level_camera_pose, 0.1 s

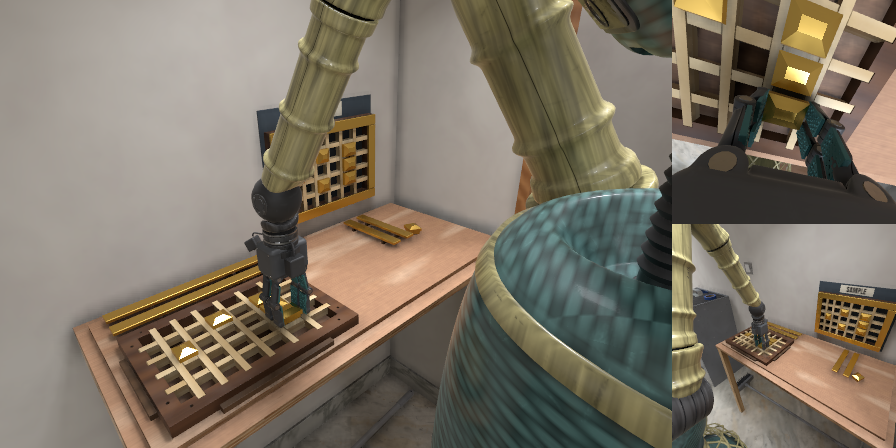R -111 470 655, 0 100 0, 75 0 66, 49. Camera 533, -1 41 91, 100 3 0
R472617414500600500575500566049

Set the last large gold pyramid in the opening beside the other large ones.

R472619414500600500575500566039
